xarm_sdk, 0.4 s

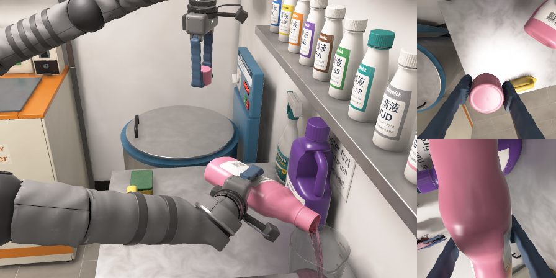R 767 -77 1050, 41 85 -34, -29 -24 -93, 58. L 667 149 1224, 0 0 -100, -39 -92 0, 48. Camera 621 -795 1593, 6 86 -50, 100 -6 1
right.set_servo_cartesian([766.5, -77.2, 1050.0, -110.3, 8.7, -28.9])
right.set_gripper_position(399)
left.set_servo_cartesian([667.4, 149.0, 1223.7, 180.0, -0.1, -22.9])
left.set_gripper_position(329)

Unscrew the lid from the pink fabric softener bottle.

right.set_servo_cartesian([766.2, -77.5, 1051.3, -110.2, 8.5, -28.9])
right.set_gripper_position(332)
left.set_servo_cartesian([667.1, 149.0, 1223.9, 180.0, -0.1, -22.9])
left.set_gripper_position(261)
